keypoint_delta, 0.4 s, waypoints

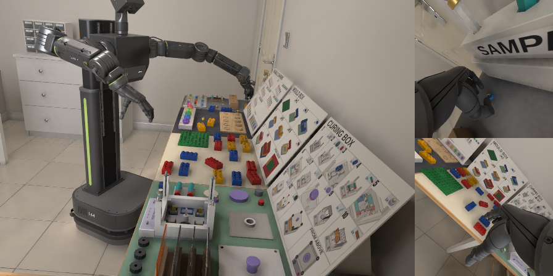R -218 348 1034, 0 100 0, 100 0 6, 81, tips 13 -10 103, 18 89 104, 3 90 105, -11 90 102, -24 88 86. L 306 494 1995, 0 100 0, -57 0 -82, 13, tips 15 -21 91, 14 -57 92, 5 -36 63, -8 -34 55, -18 -33 50. Base. Camera 515, 3 36 93, 100 -8 0

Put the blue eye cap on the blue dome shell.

R500501499499500500499500500t500500500 L499524500500501496505501504t500500500i500500500m500500500l500500499 B500500500
